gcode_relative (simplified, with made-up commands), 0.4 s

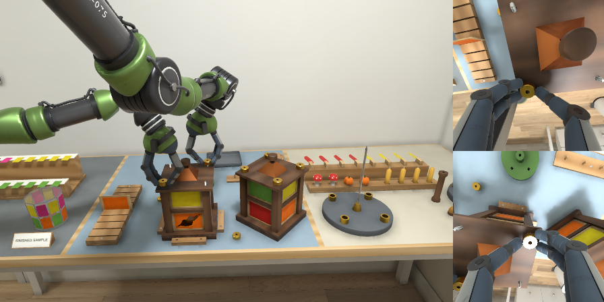R 584 -16 196, 4 -3 -100, 83 -56 5, 20, tips 0 -18 145, 12 18 146, -12 19 146. L 423 -5 195, -3 5 -100, 43 -90 -6, 20, tips 0 19 145, 12 -18 147, -12 -17 146. Base. Camera -35 -636 624, 69 59 -42, 64 -77 -4

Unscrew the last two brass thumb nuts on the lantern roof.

T1 G91 G1 X2.8 Y1.3 Z-0.8 A0.0 B-0.3 C-48.1 S22.9
T1 M100 (middle) 0.0 1.1 0.2
T2 G91 G1 X-3.0 Y-0.5 Z-0.4 A0.0 B-0.2 C-48.6 S24.1
T2 M100 (thumb) 0.0 1.9 0.2
T2 M100 (index) 0.0 -0.9 0.1
T2 M100 (middle) 0.0 -1.6 0.1
